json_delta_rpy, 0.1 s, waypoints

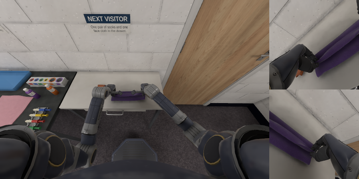R 503 -67 834, 4 1 -100, 99 11 4, 3, tips 15 35 124, 20 53 126, 4 53 127, -13 49 122, -29 52 110. L 494 165 835, 3 0 -100, -100 6 -3, 3, tips 16 -33 125, 20 -51 126, 3 -51 126, -13 -50 122, -28 -52 110. Base. Head 0 55. Camera 104 0 1459, 57 0 -82, 0 -100 0

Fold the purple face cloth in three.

{"right": {"position": {"x": 0.9, "y": -0.4, "z": -0.8}, "rotation": {"roll": -0.1, "pitch": 0.2, "yaw": -0.3}, "grip": 0.33, "thumb": {"thumb_x": -0.7, "thumb_y": -13.2, "thumb_z": 0.4}, "index": {"index_x": 0.7, "index_y": 19.6, "index_z": -1.0}, "middle": {"middle_x": 0.9, "middle_y": 18.7, "middle_z": -1.8}, "ring": {"ring_x": 0.0, "ring_y": 20.0, "ring_z": 0.0}, "little": {"little_x": 0.3, "little_y": 17.8, "little_z": 0.3}}, "left": {"position": {"x": 1.2, "y": 0.5, "z": 0.3}, "rotation": {"roll": 0.1, "pitch": 0.2, "yaw": 0.0}, "grip": 0.34, "thumb": {"thumb_x": -1.8, "thumb_y": 10.4, "thumb_z": -0.7}, "index": {"index_x": 0.2, "index_y": -23.2, "index_z": -0.9}, "middle": {"middle_x": 0.9, "middle_y": -21.4, "middle_z": -1.2}, "ring": {"ring_x": 0.0, "ring_y": -20.0, "ring_z": 0.0}, "little": {"little_x": 0.0, "little_y": -19.0, "little_z": 0.0}}, "base": {"forward": -0.2, "left": -0.5, "turn_left": 0.0}, "head": {"pan": -0.4, "tilt": -0.2}}
